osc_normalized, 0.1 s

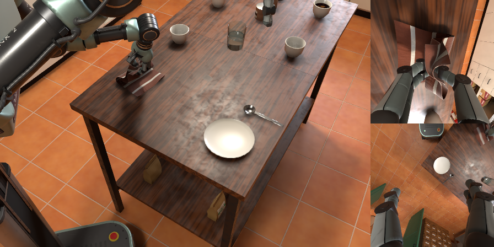R 623 -14 592, 0 0 -100, 0 100 0, 126, tips 0 -75 146, 12 74 147, -12 74 147. L 387 455 64, -23 25 -94, -62 70 34, 0, tips 0 9 146, 12 -4 147, -12 -5 147. Camera 357 -608 951, 13 64 -76, 98 -21 -1

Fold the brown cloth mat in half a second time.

[0.000, 0.000, 0.000, 0.000, 0.000, 0.000, -1.00, 0.000, 0.000, 0.000, 0.000, 0.000, 0.000, 0.000, 0.000, 0.000, 0.002, -0.002, -0.024, 0.015, 0.015, 0.003, 1.00, 0.000, 0.000, 0.000, 0.000, 0.000, 0.000, 0.000, 0.000, 0.000]
